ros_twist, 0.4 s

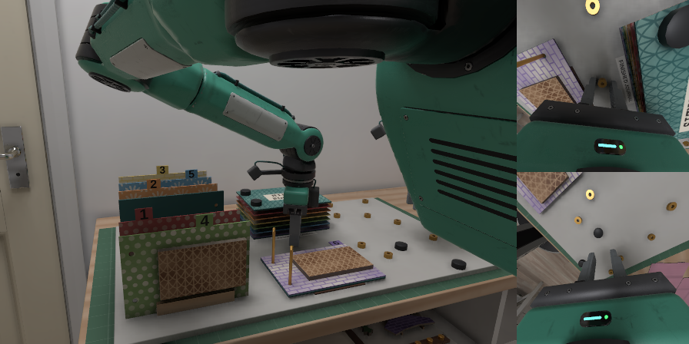R 463 -211 956, -1 1 -100, 92 -38 -2, 28. L 545 26 871, 1 0 -100, 87 -49 1, 27. Base. Camera -116 355 1211, 91 -33 -26, -34 -94 2

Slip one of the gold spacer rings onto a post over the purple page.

right_twist: {linear: {x: 0.000, y: 0.000, z: 0.000}, angular: {x: 0.00, y: 0.00, z: 0.00}}
right_gripper: {position: 0.028}
left_twist: {linear: {x: 0.000, y: -0.001, z: -0.025}, angular: {x: 0.00, y: 0.00, z: 0.00}}
left_gripper: {position: 0.027}
cmd_vel: {linear: {x: 0.000, y: 0.000}, angular: {z: 0.000}}
